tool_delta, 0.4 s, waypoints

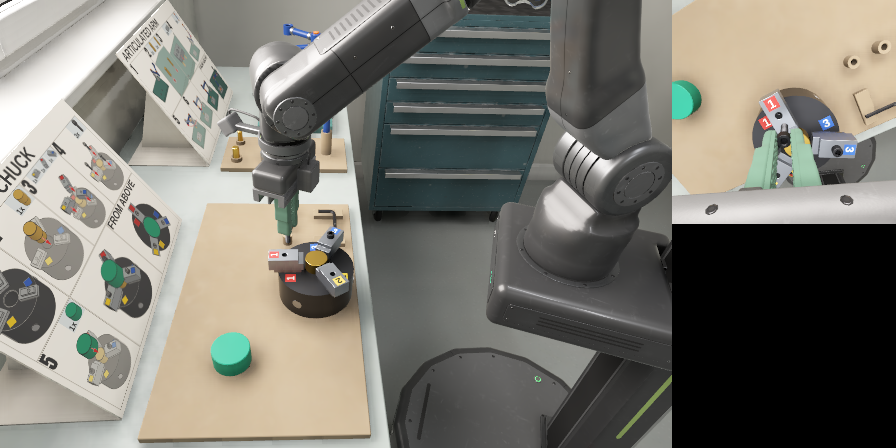R -56 444 539, 0 100 1, 34 -1 94, 12. Base. Camera 602, 2 64 77, 100 -4 0

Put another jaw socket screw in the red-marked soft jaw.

R498494513500499492488 B500500500
